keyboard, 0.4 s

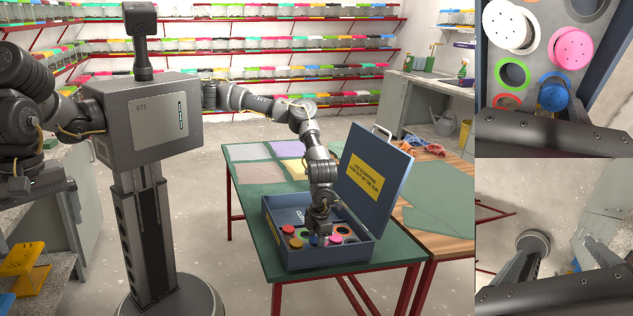R -355 360 470, 0 100 0, -73 0 -68, 110. L 272 740 886, 0 100 0, 26 0 -97, 46. Base. Camera 799, 0 42 91, 100 0 0

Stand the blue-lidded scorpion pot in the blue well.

L> z15
